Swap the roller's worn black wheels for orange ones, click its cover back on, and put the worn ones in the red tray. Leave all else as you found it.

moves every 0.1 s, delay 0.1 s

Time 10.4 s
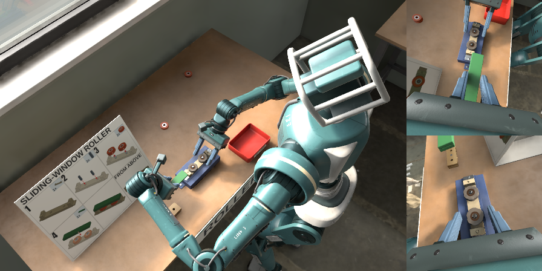C556 R496818435458576450424500565056e573799509 L472798401538581545576500435026e501772324

R500500500500501500460
R500500500500501500460
R500500500500500500460
R500499500500500500460
R500499500500500500464
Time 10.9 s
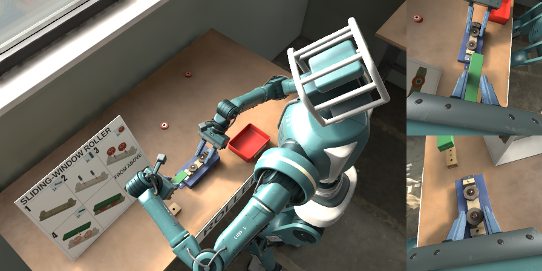C556 R496818435458576451424500566036e573800509 L472798401538581545576500435026e501772324

R500500500
hold
hold
R500496500
R500492500
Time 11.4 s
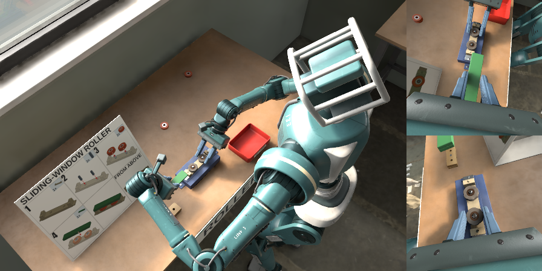C556 R496818435458576451425500566035e573799509 L472798401539581545576500435026e501772324

R500488500
R500485501
R501478506500501500500
R503475515500502500500
R506487530500503500500
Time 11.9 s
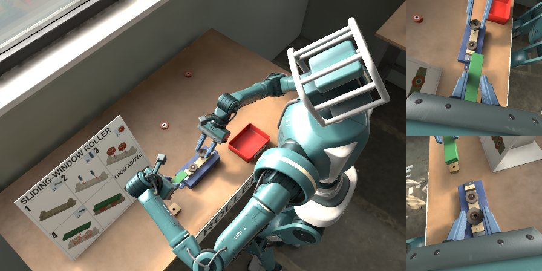C556 R496808438457576452426500567035e570796512 L472798401539581545576500435026e501772324

R509502544500504500500
R510512549500504500500
R509517546500503500500
R507527538500503500500
R505535528500504500500
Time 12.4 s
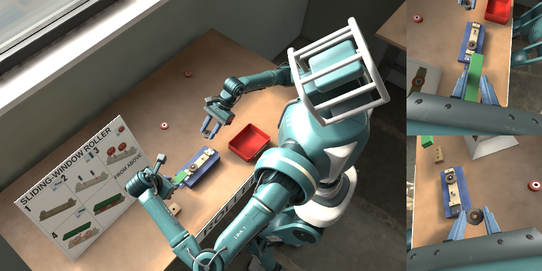C556 R500813461454576454430500571035e584796523 L472798401539581545576500435026e501772324

R503535516500504500500
R501528506
R500517502501501500500
R500509501
R500504500
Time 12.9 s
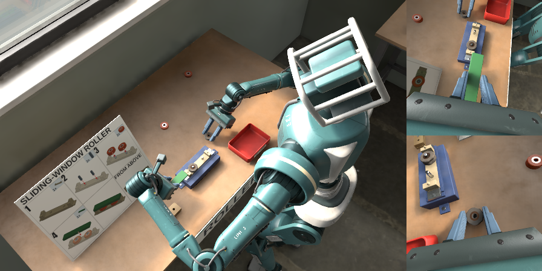C556 R501827466452576457433500574035e593799524 L472798401539581545576500435026e501772324

R500501500500500500521
hold
R501501499
hold
hold
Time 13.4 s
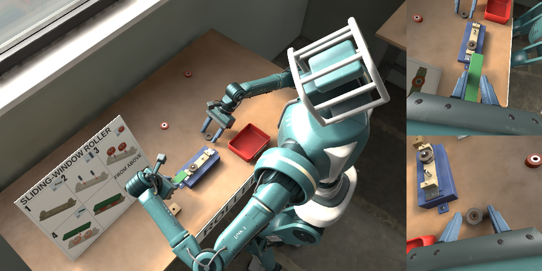C556 R501827467452576457433500574056e594800524 L472798401538581545576500435026e501772324

hold
R498491500500502500500
R494481501500504500500
R480478506500505500500
R466482512500507500504
